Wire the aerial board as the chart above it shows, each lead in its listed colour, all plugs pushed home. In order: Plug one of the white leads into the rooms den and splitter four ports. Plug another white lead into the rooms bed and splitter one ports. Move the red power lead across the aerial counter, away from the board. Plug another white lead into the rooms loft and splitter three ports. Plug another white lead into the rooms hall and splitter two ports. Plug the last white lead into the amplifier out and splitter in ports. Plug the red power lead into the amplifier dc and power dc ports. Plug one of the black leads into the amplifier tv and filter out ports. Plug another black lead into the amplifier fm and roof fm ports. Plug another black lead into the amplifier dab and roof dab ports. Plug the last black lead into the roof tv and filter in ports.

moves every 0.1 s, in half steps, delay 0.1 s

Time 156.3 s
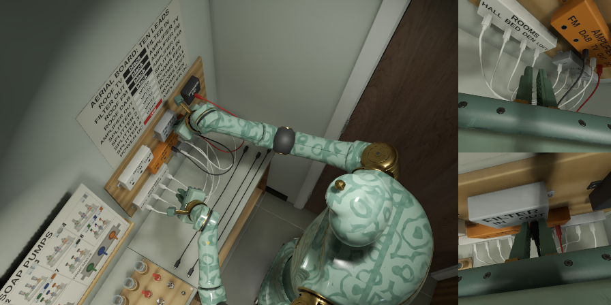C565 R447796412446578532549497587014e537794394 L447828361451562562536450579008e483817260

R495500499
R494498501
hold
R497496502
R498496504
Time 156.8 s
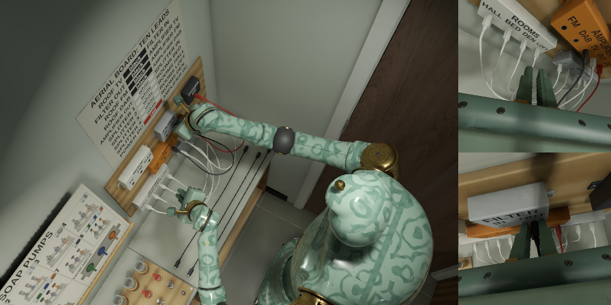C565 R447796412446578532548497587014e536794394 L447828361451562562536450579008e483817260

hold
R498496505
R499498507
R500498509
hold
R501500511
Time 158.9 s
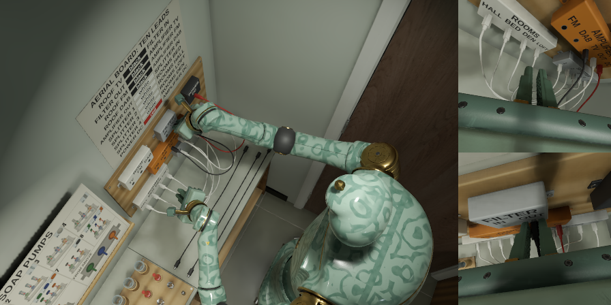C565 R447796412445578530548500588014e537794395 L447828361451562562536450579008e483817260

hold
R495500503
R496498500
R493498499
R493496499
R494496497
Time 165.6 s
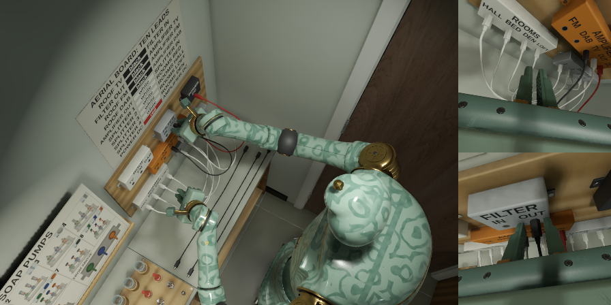C565 R446798412436569534548502588028e541801396 L447828361452562562536450579008e483817260

R517486493 L499498494498498501500
R529476486 L493500488495498503500
R541470483497500502500 L488502479490498503500
R550472487492500502481 L485502469484494504500
R565478502484502504500e520526503 L477502456479492507500
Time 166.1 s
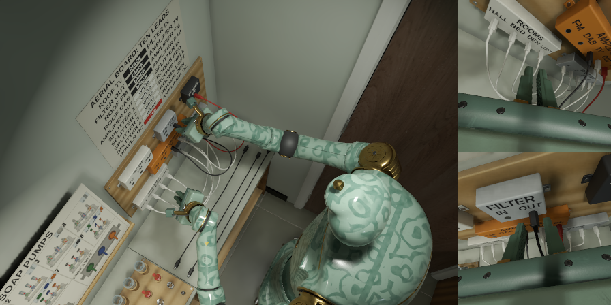C565 R454792409435568533548504588028e543805395 L445828358449564557536455582008e482816259

R579486522479504507500 L468504444474490510500
R581492549481508506500 L468504444474490510500
R575496568484512504500 L475504452477492508500
R568498579489516504500 L478504457481492506500
R565502585491518505500 L477504460481492506500
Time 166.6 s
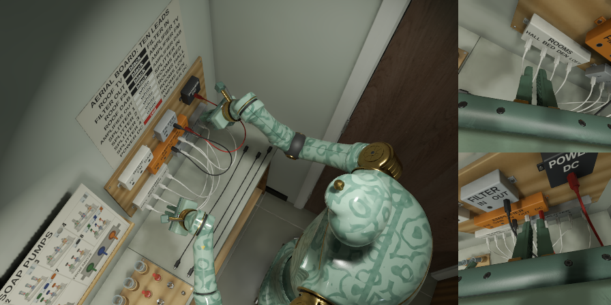C565 R474790421432569526553521582008e552812400 L437829344440570538531478592008e480814255

R566510584491518505500 L479506459481490506500
R566518580491520505500 L482512457483486507500
R565538569493524504500 L489522453485480506500e503506494
R560560553496528505500 L493532451487476505500
R553578532498528504500 L499542454490472503500
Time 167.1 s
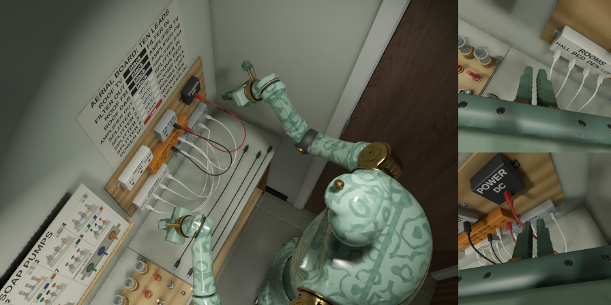C565 R492796442435567535567530568008e567821404 L432834331432571517519495598008e481815253

R543590510498528501500 L509550460496468500500
R532598496500526500500 L515552466500466500500
R524600486500524500500 L515550471501468502500
R523600480500524500500 L516550472501468502500
R522598478500524500500 L519552473503468501500e531526510
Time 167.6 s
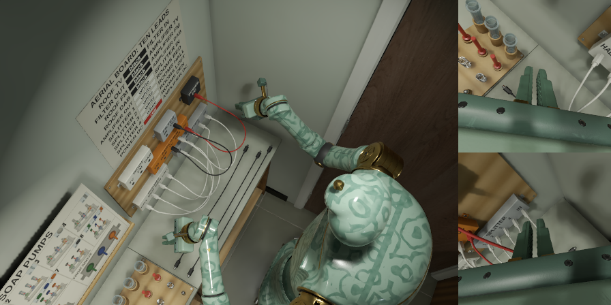C565 R502823443444567549581532549008e584835394 L435847321429570494489497599008e490824256

R523598480500524500500 L519552473503468501500e530524508
R523598480500522500500 L519552473503468501500e532524512
R522600478500522500500 L521554472503468501500
R522600478500524500520e533514461 L521552472503468501520
R525600479500524500500e528512464 L519552473503470501500
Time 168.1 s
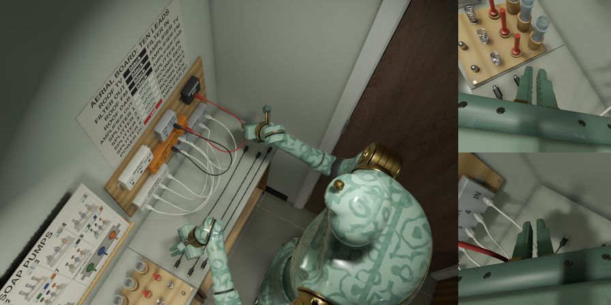C565 R508851437457567560590532529008e596841382 L441862314433570475459494591008e499831259

R523596480499522498500e518510462 L518552476503470501500
R516588484501522493500e496508465 L514548480502470499500
R507578489501522490500e474504471 L506544487499474498500
R500560496501520486500e458500478 L499540494498478497500
R494542501502518483500e448496486 L495534499498480497500
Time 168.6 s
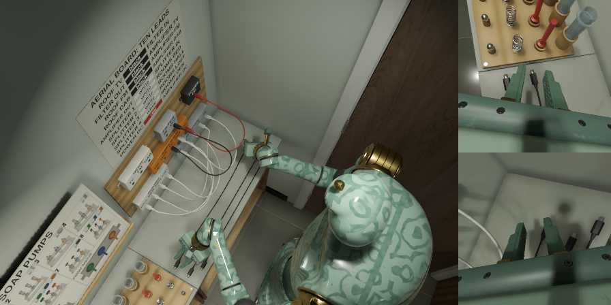C565 R512875433475569568596526509028e593842373 L444876308443571458436494577028e504833266

R490530503501516481500e442492491 L490530503498482497500
R490524503499516482500 L490526506496484498500
R490522506499514482500 L489524509496486498500
R490522506500514479500 L491524508497486495500
R491520505499512482500 L492522507498488497500
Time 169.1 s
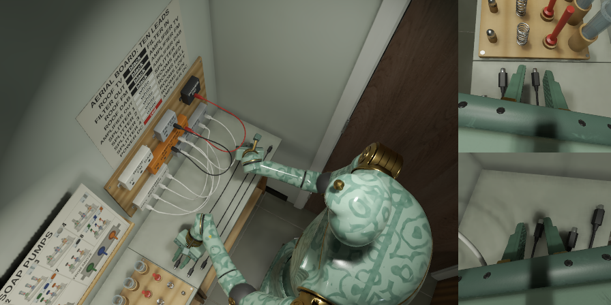C565 R509884435498571570599509494028e576839372 L441885309453571447424499565028e501828279

R492516502500510488500 L493516504499490498500
R496506500501506493500 L497508502
R499500498
hold
hold
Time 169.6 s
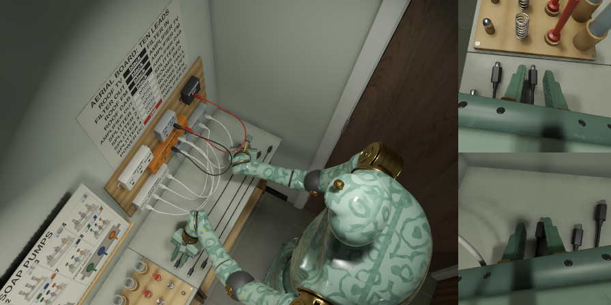C565 R508887435509571570599500488028e570836373 L440888310457571443420500560028e500825283

hold
hold
R501498502
hold
hold
R500500500
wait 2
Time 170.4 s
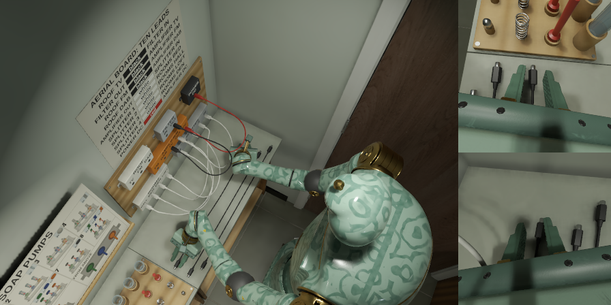C565 R508887436508571570599500488028e570836373 L440888310457571444420500560028e500826283

R502508499 L499506498
R503516498 L497514495500498500500
R503518498 L498518497
R502518499 L500518500
R502518499 L503518501
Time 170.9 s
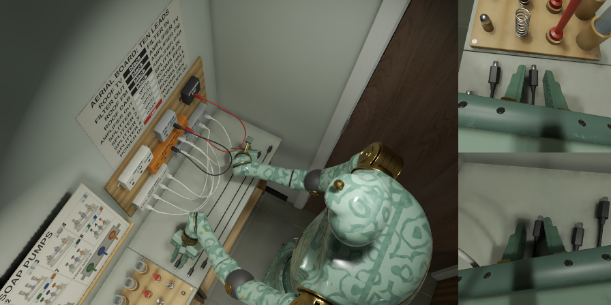C565 R508891435509571570599500488028e570836373 L440892310458570443420500560028e499824285

R500516500 L503516501
L500508500
hold
hold
R500504500500500500472 L500500500500500500472
hold
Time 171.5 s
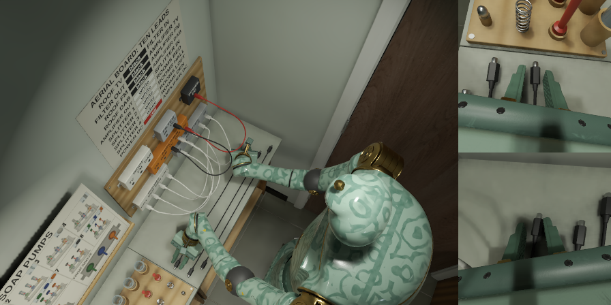C565 R508893435508571570599500488028e570836374 L440894310458571443420500560028e499823287

hold
hold
hold
hold
R504488500 L500482500
R509472500 L503466501500502500500
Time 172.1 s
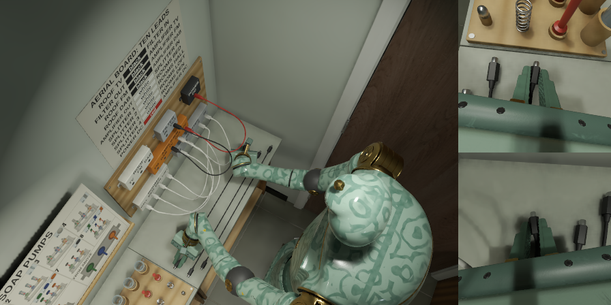C565 R508892435508571570599500488014e570836373 L440892310458571443420500560014e500824286

R527468503500496500500 L507464501500506500500
R551478508500492500500 L512466500500510500500
R574486513502488499500e591528506 L515470503498514501500e506518467
R588490517502486499500 L517472502497518502500
R582478515501482506500 L518464504496524500500
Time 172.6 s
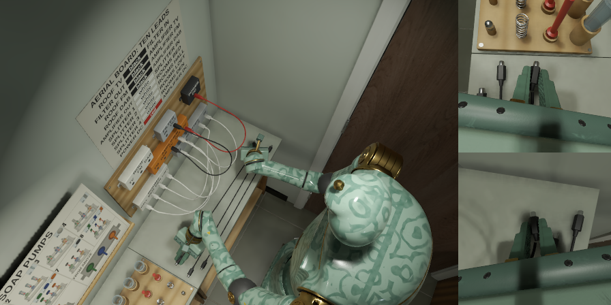C565 R522886436501572569600502497014e589842372 L444883313452572450428499569014e502830277

R566460511502480512500 L516454507496528500500
R537440500503478517500 L512446509495530503500
R505424493503478521500e566494515 L507440512495532503500
R485416490500476521500e544492521 L502436515497532502500
R475410489497476520500e524494521 L501436518497532502500
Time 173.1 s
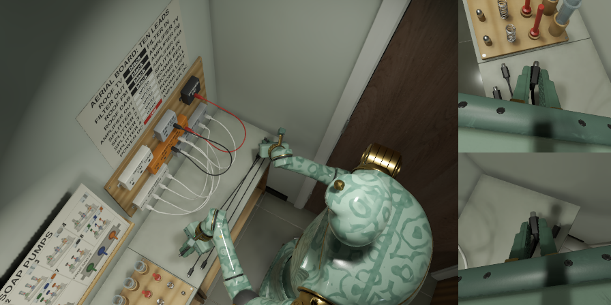C565 R528868433473570566596520519014e611842374 L448868318439572465451500587014e504833268

R468404493496478518500e499496523 L499440519498528501500
R461400497495478515500e479496528 L496446516500524500500
R456400500495478512500e460496532 L493446516500524500500
R457400501494478510500e447496532 L492446514500524500500
R459400500494480510500e437492531 L492444514500524500500
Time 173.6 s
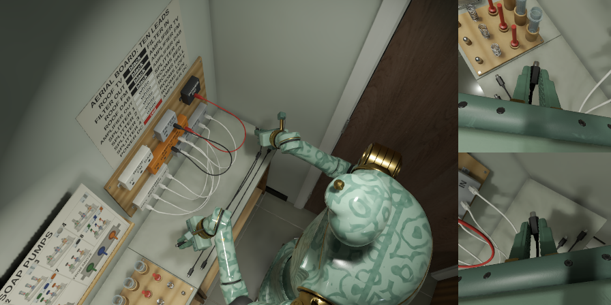C565 R518841432451568554587533537014e604841381 L447852322432571481474500597014e499831264

R457398501496480509500e429488533 L492444514500524500500
R457400501496480509500e423482535 L491444512501524502500
R458402499496480509500e419476535 L491444512501522502500
R457400497496478509500 L489442513502522499500
R454402492496478509500 L487442514503524498500e469476490
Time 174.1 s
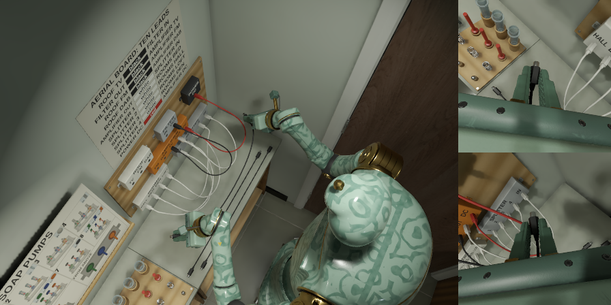C565 R506814432435565540574542552014e582835391 L444836326430571498496499600014e493826262

R447414475499480505500 L487440514509524500500e465470483
R440428458503480501500 L486442512511524499500e467470482
R434450441507480496500 L485446511510522497500
R432468428510484494500 L485450511512518498500
R433478423512486493500 L484452509514516497500
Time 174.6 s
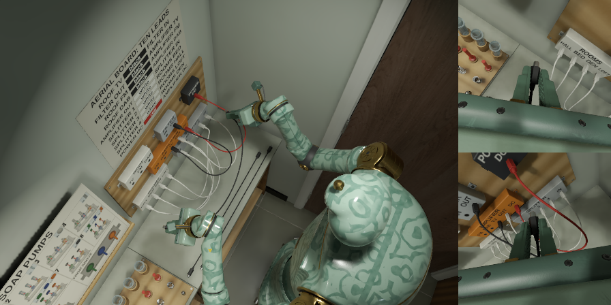C565 R489797419430564530564539566014e561825392 L440821330433572519517490598014e485819258

R434484420511484491500 L484454509514516497500
R433486419511484491500 L483454510514516497500
R434484420513486490500 L483456510516516496500
R434484420513486490500e454464480 L484454509516516496500
R434486420512484493500 L486454508516516496500
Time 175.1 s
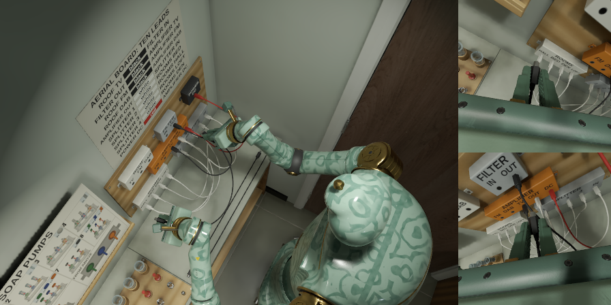C565 R469793397432568528557525578014e546816385 L435809333440570539531475592014e480813255

R435488422512484493500 L486458508516516496500
R434492425511486491500 L486462508516514496500
R441512437509488492500 L485468506514512497500
R449536451509490495500 L488474507514510497500
R462556473509494495500e500496512 L491480508511508496500
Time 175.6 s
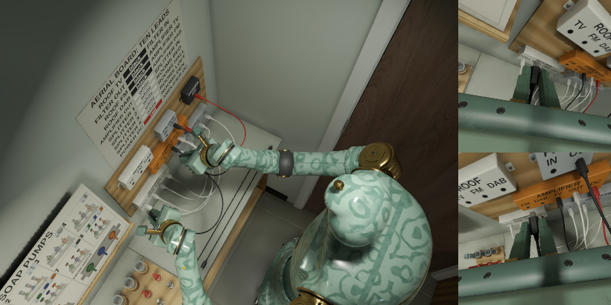C565 R452795378434570528549511586014e537807379 L430799335449566556541461583014e477810253

R472568488507498496500e509506516 L491486505510506497500
R476576495505500497500 L493494504509502495500
R477576497505500497500 L495498503507502496500
R477576497505500497500 L495498503508502498500
R479574496503498498500 L495498503507502496500
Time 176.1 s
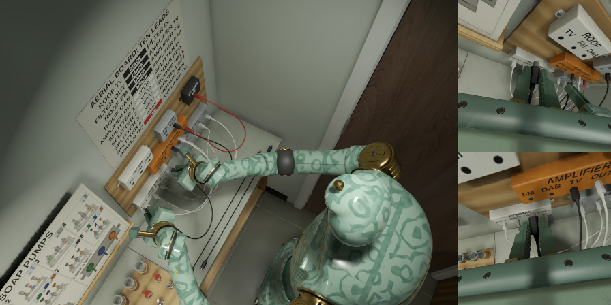C565 R444815376437570533549503587014e539808381 L428798336454563563542453578014e477810253

R483562498503498498500 L495498503505502497500
R488548500503500498500 L497498502503502498500
R495526499
R500508500
hold
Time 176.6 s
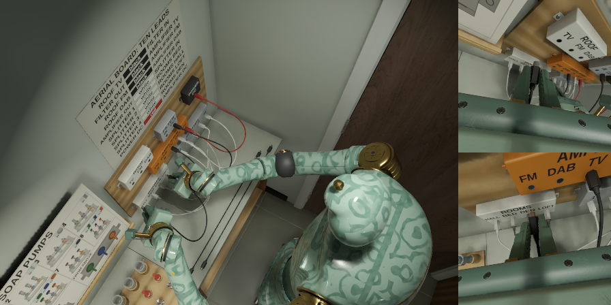C565 R441825375438570534549500587014e540809380 L427798337456562565542450576014e477810253

hold
hold
L500500500
hold
hold
hold
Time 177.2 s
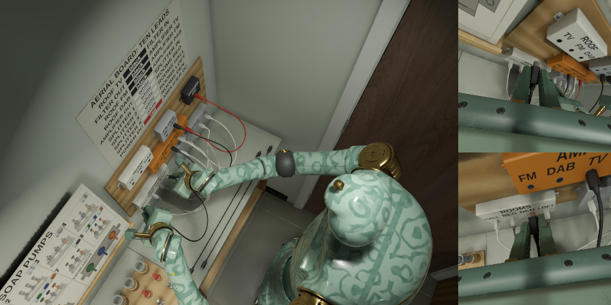C565 R441825375438571534549500587014e540809380 L427798337456562565542450576014e477810253

R491492508498498497500
R481488515496498493500
R480488518496500493500
R481492515498500497500
R480494514
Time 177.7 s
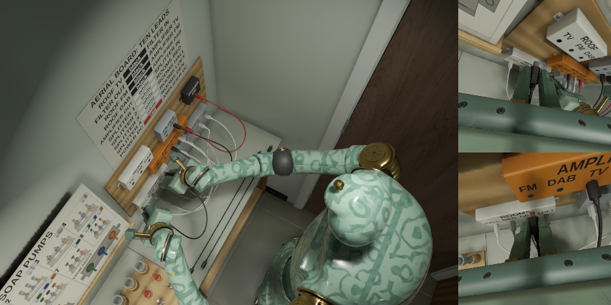C565 R438824378441574532548500588014e537805380 L427798337456562565542450576014e477810253

R481496511e487476505
R484498509
R487498510
R488498507
R488500507
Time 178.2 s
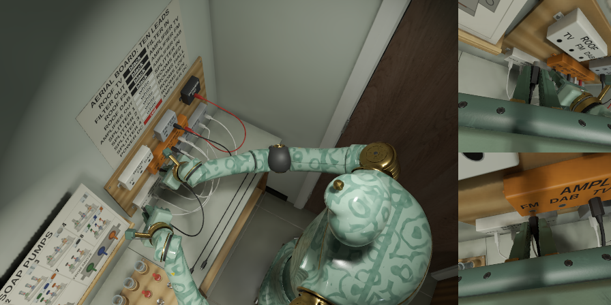C565 R432823381441574532548500588014e533799380 L427798337456562565542450576014e477810253

R484500509
R483502510
R484502509
hold
hold
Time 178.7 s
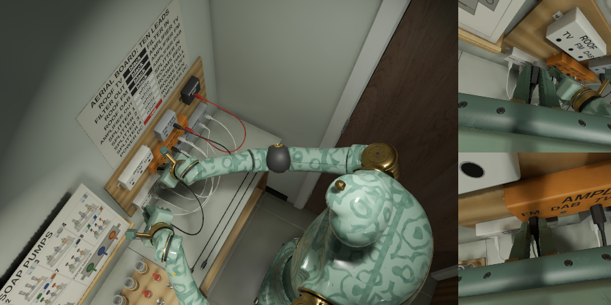C565 R431823382442575532548500588014e532796380 L428797337456562565542450576014e477810253

R490502506501498502500
R493502504
R498500501500500500500
R500500500
hold
R500500500501500502514
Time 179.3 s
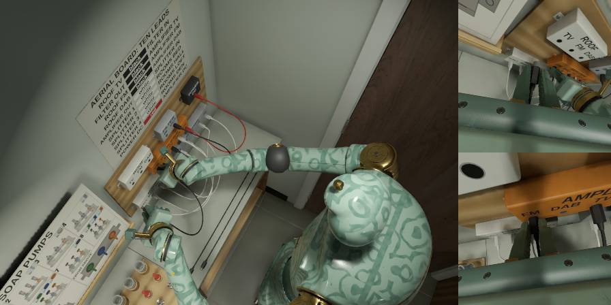C565 R431823382442575532548500588014e532797380 L427798337456562565542450576014e477810253

R501500497500500500500
hold
hold
R510492497
R520482491 L503498501
